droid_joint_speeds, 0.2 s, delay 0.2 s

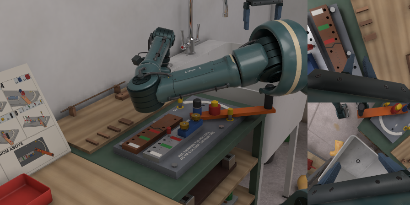R joints 116 8 -95 71 114 -97 63, 481 1 265, 0 0 -100, 0 100 0, 110. L joints 40 71 -33 108 65 -110 -59, 398 448 78, -2 26 -96, 100 10 1, 25. Torso joints 365. Base. Camera -681 700 581, 88 -21 -42, -26 -97 -5

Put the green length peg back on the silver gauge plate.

[0.00, 0.00, 0.00, 0.01, 0.00, 0.00, 0.00, 0.00, 0.49, -0.51, -0.25, -0.81, -0.42, 0.29, -1.19, 0.77, 0.000, 0.000, 0.000, 0.00]
